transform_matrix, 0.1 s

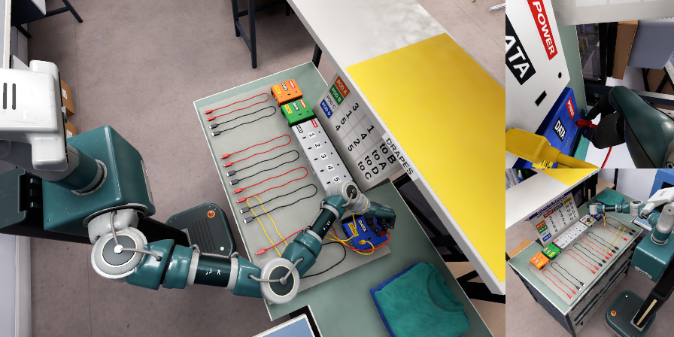R 729 -332 895, 1 -78 -63, 100 -1 3, 0, tips 14 37 124, 16 58 127, 7 45 63, -10 43 56, -22 41 51. Base. Camera 334 -294 1723, 9 37 -92, 93 -36 -5
matrix: 0.023 1.000 0.011 0.729 0.631 -0.006 -0.776 -0.332 -0.775 0.025 -0.631 0.895; gripper: 0.000; thumb: 0.014 0.037 0.124; index: 0.016 0.058 0.127; middle: 0.007 0.045 0.063; ring: -0.010 0.043 0.056; little: -0.022 0.041 0.051
base: 0.000 0.000 0.000

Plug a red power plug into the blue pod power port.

matrix: 0.016 1.000 0.002 0.725 0.633 -0.009 -0.774 -0.335 -0.774 0.014 -0.633 0.886; thumb: 0.021 0.069 0.108; index: 0.024 0.022 0.108; little: -0.021 0.041 0.051
base: 0.000 0.000 -0.001
